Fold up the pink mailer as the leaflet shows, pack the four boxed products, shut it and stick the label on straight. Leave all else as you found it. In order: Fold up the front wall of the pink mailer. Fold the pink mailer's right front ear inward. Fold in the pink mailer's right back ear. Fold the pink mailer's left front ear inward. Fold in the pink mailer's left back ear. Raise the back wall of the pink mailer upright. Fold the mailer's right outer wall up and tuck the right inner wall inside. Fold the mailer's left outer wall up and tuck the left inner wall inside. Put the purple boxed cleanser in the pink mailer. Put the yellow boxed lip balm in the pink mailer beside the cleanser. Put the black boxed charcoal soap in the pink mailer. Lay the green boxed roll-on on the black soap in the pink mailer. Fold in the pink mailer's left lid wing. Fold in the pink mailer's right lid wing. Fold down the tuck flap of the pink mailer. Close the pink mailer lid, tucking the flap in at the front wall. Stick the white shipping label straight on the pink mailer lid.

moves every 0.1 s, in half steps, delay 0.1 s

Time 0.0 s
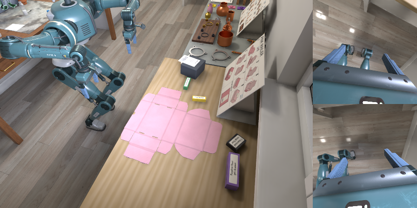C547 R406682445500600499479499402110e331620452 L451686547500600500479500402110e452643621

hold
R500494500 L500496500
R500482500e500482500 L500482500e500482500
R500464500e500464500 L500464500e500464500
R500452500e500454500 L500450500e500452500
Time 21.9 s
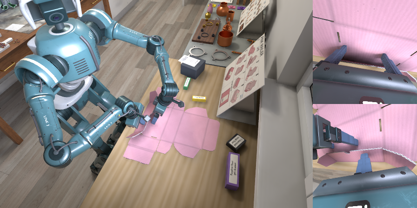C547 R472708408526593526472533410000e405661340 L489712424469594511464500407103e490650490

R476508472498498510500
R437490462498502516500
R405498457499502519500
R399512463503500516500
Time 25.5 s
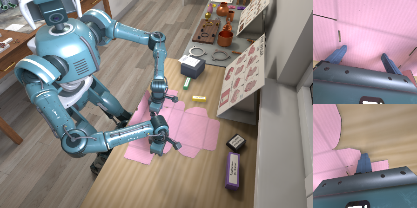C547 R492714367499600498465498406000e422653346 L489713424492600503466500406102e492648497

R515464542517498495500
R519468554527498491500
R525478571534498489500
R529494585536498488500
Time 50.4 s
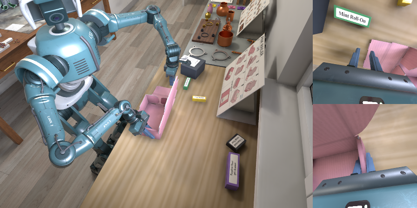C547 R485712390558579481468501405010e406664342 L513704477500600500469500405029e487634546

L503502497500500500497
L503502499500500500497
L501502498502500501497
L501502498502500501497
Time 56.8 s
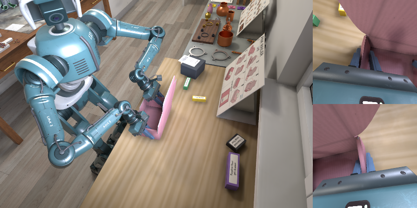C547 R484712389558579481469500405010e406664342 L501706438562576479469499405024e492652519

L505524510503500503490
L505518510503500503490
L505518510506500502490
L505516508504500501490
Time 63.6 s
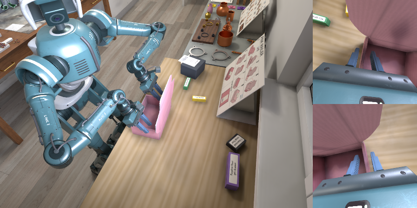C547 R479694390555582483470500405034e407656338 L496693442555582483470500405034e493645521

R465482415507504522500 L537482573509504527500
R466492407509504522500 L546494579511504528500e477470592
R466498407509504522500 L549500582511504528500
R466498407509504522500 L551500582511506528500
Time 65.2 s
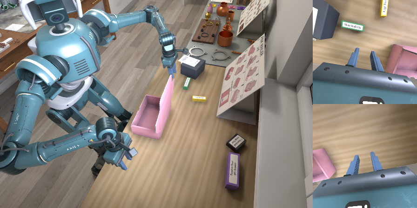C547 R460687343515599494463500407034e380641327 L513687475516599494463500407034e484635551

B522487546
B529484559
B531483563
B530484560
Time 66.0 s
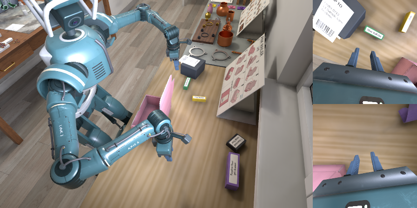C547 R504687351516599498488500401034e430641316 L521687492517599498489500401034e472635558

hold
hold
hold
hold
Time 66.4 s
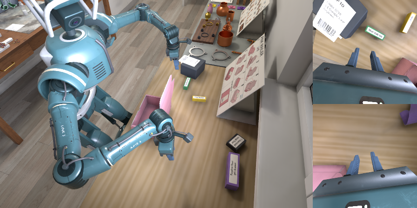C547 R504687352517599498489500401034e430641315 L520687493517599498489500401034e472635558

R549506494497504484536
R600512490494508470500
R622514487492508463500
R622512487493508461500
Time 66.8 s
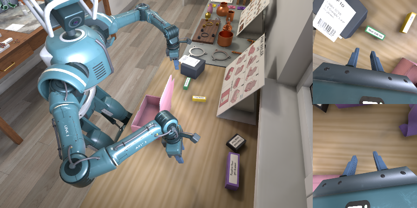C547 R517689350529595494485499401052e434642317 L520687493517599498489500401034e472635558

R622510487494510459500
R623512485494510459500e545522529
R623512485491510461500
R623508485491510461500
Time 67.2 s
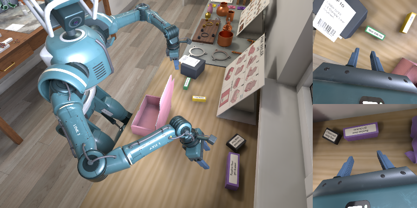C547 R542691347553584487479499402070e443648323 L520687493517599498489500401034e472635558

R622508487492508459500
R611508487493508461500
R571504492496506475500
hold
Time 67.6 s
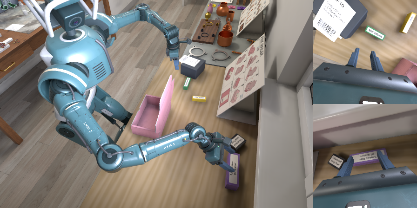C547 R566693345572566480473500404070e454654332 L520687493517599498489500401034e472635558

R503498499499500497500
hold
R505504498
R525514490
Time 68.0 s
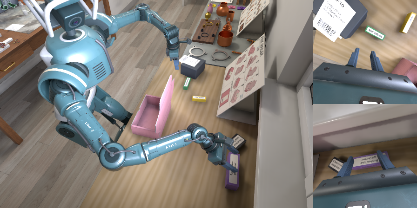C547 R567693345573565479473500404070e455655334 L520687493517599498489500401034e472635558

R545526480
R553536477
R549538477
R531540486499500497500
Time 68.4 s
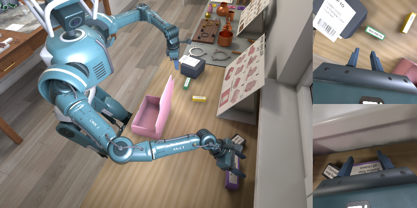C547 R575698341573565479473500404070e461656340 L520687493517599498489500401034e472635558

R510540495e510508519
R482528504e486508486
R460508511500500500500
R448502515
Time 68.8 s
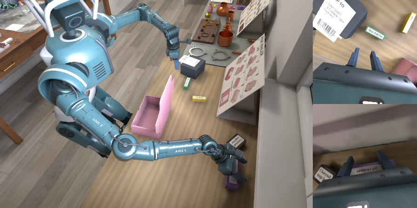C547 R576705340574564479473500404070e463657344 L520687493517599498489500401034e472635558

R445504516
R446504514
R446504514
R446504514
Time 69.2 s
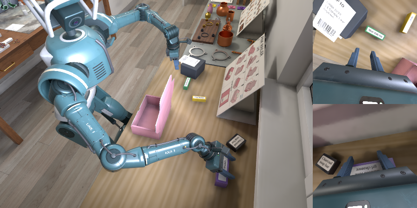C547 R565705343574564479473500404070e454659335 L520687493517599498489500401034e472635558

R446504514
R443504515
R448500513
R469484508
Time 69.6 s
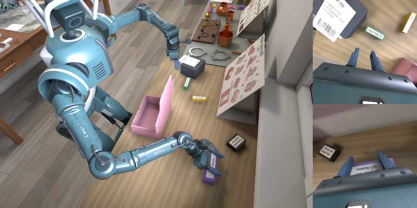C547 R554705346574564479473500404070e446660329 L520687493517599498489500401034e472635558

R492464504e498478489
R504452501
R503454499
R501472498
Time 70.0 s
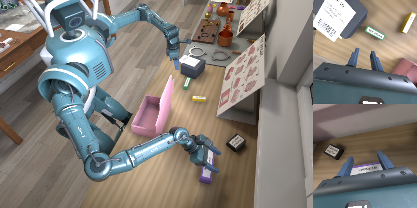C547 R552698347574564479473500404070e444657326 L520687493517599498489500401034e472635558

R501488498
hold
hold
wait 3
R496498499
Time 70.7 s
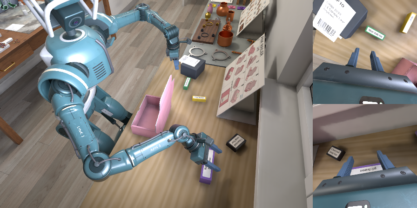C547 R552695347574564479473500404070e444655326 L520687493517599498489500401034e472635558

hold
hold
hold
R498500506494476511514 L517506476496526499540
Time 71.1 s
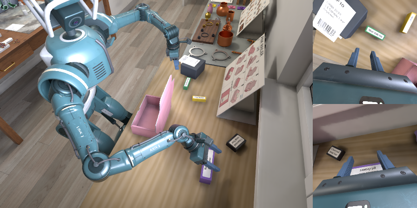C547 R551695347574564479473500404070e443655325 L520687493517599498489500401034e472635558

R495498509488452521500 L534514455493550495540
R493496508487440525500 L540518442493562495540
R490498509487440525500 L540518444494564493540
R490498509487440525500 L538516444492564493540
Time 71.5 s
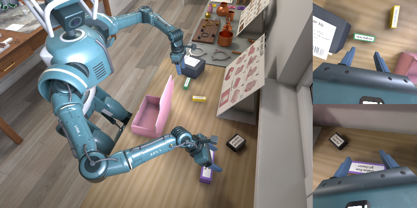C547 R550694348568573497506491401084e443650323 L527690484517598488456497410060e476637554

R491498507487440525500 L538516444491562495540
R488498509487440525500 L538516444491562495533
R486498508487440525500 L540516444492564493500e529510455
R487496506485440524500 L537516445492564493500e528510453
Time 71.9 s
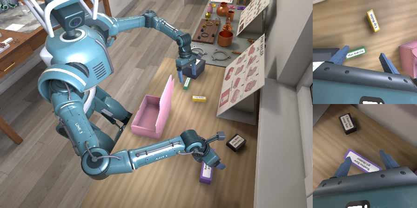C547 R548694350550585515548487414084e446646324 L535693472513596475421495440096e482641546

R488496504485440524500 L537516445492562493500e527512448
R486498503485440524500 L534518447494562493500
R486498503487440525500 L536518447494564493500
R485496501487440525500 L537516445492564493500
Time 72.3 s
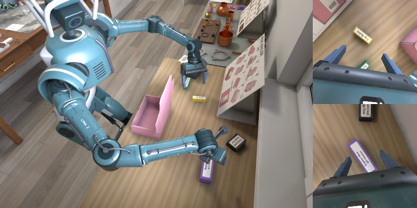C547 R545693350529593522578490439084e455643329 L542696462505594467403496475107e488643535

R487496500487444523500 L533516450491560495500
R492496499490464516500 L520510469495538496500
hold
hold
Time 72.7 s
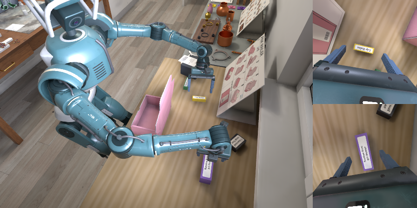C547 R543693351506598521596500472084e464640338 L548699452494593463401499515107e493646520

hold
L502500501
hold
R500516500500500500496
R498544499
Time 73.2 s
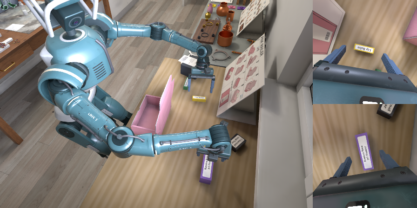C547 R543692351505598520596500473084e465640338 L548699452494593463401500515107e493646520

R497566501500502500496
R499568502
R501556503501500498496e500518506
R500546500
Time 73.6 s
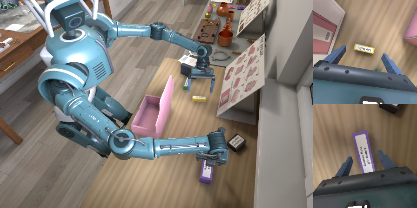C547 R542704351505598520596500472076e464645340 L548699452494593463401500515107e493646520

R500532500498500499496
R500516500
R500504500500500500496
hold
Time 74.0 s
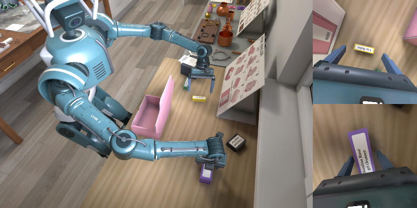C547 R542711351506598520596500472068e465647341 L548699452494593463401500515107e493646520

R500500500500500500496
hold
R500498500500500500496
hold
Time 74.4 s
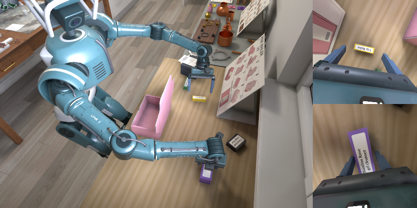C547 R542711351506598520596500472060e465647341 L548699452494593463401500515107e493646520

R500500500500500500496
hold
R500500500500502500496
hold
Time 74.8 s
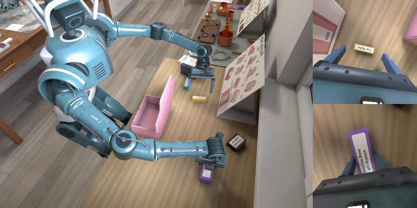C547 R542711351506598520596500472052e465647341 L548699452494593463401500515107e493646520

R501500498500500500496
hold
R500500500500500500496
hold
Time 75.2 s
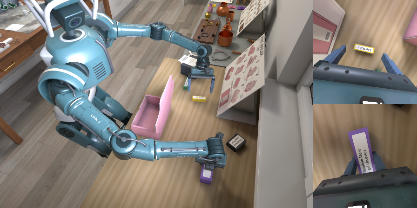C547 R542711351506598520596500472044e465647341 L548699452494593463401500515107e493646520

hold
hold
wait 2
R496466505
R491432512
